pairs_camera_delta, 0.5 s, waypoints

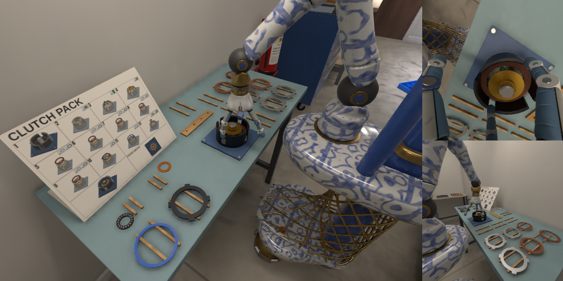R 107 -49 821, 7 76 65, -82 -33 47, 141, tips 0 -92 142, 65 32 149, -64 33 149. Base. Camera 604, 0 -72 -69

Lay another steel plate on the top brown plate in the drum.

position x=+23 y=-76 z=+1 rotation rx=+0.3 ry=+6.0 rz=+5.5 grip=+1 thumb thumb_x=+0 thumb_y=+3 thumb_z=+1 index index_x=+11 index_y=+12 index_z=-6 middle middle_x=-11 middle_y=+11 middle_z=-6 | base forward=+0 left=+0 turn_left=+0.0
